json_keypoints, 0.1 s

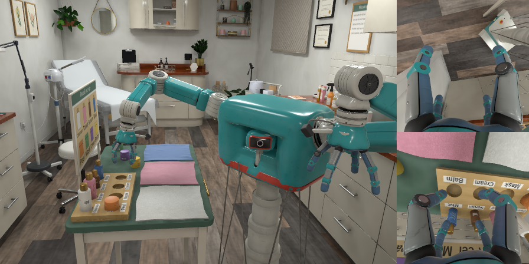R 468 -404 940, 16 -8 -98, 94 30 13, 77, tips 0 -46 123, 45 0 123, 0 45 123, -46 0 123. L 373 443 1136, 0 -1 -100, 0 -100 1, 126, tips 0 73 123, 73 0 123, 0 -73 123, -73 0 123. Base. Camera 1033 704 1426, -64 -72 -29, -75 66 2
{"right": {"points": [448.8, -394.7, 1058.1, 421.6, -418.9, 933.8, 513.7, -389.4, 946.2], "thumb": [0.0, -45.6, 123.4], "index": [45.3, 0.0, 123.0], "middle": [0.0, 45.3, 123.1], "ring": [-45.5, 0.0, 123.0]}, "left": {"points": [373.4, 444.0, 1255.5, 373.4, 370.1, 1136.1, 373.4, 516.2, 1135.0], "thumb": [0.0, 72.7, 123.1], "index": [72.8, 0.0, 123.1], "middle": [0.0, -72.8, 123.1], "ring": [-72.8, 0.0, 123.1]}, "base": [0.0, 0.0, 0.000]}

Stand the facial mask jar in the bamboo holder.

{"right": {"points": [425.4, -432.7, 1057.8, 396.8, -455.5, 933.5, 490.5, -430.8, 945.8], "thumb": [0.0, -46.2, 123.4], "index": [45.7, 0.0, 123.0], "middle": [0.0, 45.6, 123.1], "ring": [-46.2, 0.0, 123.0]}, "left": {"points": [373.6, 444.0, 1255.5, 373.7, 370.2, 1136.0, 373.6, 516.3, 1135.0]}}
